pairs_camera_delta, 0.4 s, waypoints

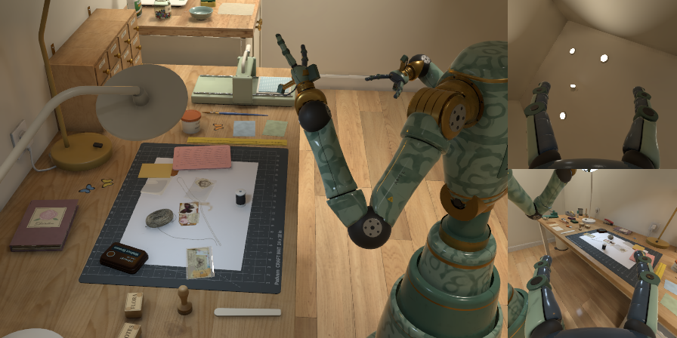R 348 -223 1584, -74 43 -51, -66 -55 51, 83, tips 0 -49 96, 0 49 97. L 80 -268 1241, -26 -93 24, -58 -5 -81, 83, tips 0 50 96, 0 -49 97. Camera 940, 0 -83 -56

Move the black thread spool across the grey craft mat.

R: position x=+0 y=+0 z=+0 rotation rx=+0.0 ry=-0.1 rz=+0.0 | L: position x=-61 y=+58 z=+14 rotation rx=+48.1 ry=+61.1 rz=-31.4
